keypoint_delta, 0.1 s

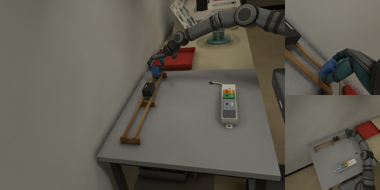R -25 535 1138, -25 97 7, -93 -26 28, 42, tips 13 11 105, 17 66 105, 4 66 105. Base. Camera 1399, -9 51 85, 98 18 0

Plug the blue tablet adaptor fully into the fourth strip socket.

R504480480496498502525509502t502519497i500488498m500494499 B500500500
